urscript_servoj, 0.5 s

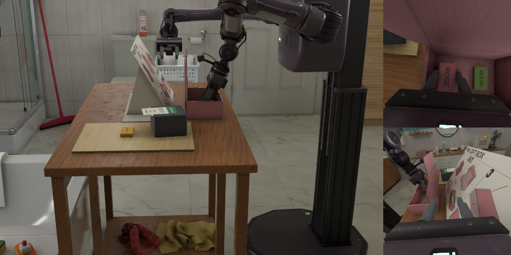R joints 80 60 -80 59 -83 65 6, 545 -298 986, 5 94 -34, 100 -6 0, 50. L joints 109 3 -116 113 -68 -17 16, 429 -26 859, 44 -2 -90, -5 -100 -1, 43. Torso joints 669. Base. Camera 638 1755 1356, -9 -94 -32, -100 9 0
servoj([1.4010, 1.0396, -1.4015, 1.0355, -1.4450, 1.1299, 0.1008]) # right
rq_move(140) # right
servoj([1.8943, 0.0496, -2.0169, 1.9683, -1.1829, -0.3042, 0.2726]) # left
rq_move(155) # left
set_torso([0.669])
set_base([0.000, 0.000, 0.0000])

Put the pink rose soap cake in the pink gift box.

servoj([1.4005, 1.0398, -1.4017, 1.0361, -1.4446, 1.1290, 0.1003]) # right
servoj([1.8315, 0.0156, -2.0923, 1.9195, -1.1167, -0.3767, 0.2564]) # left
rq_move(121) # left
set_base([0.000, 0.000, 0.0002])
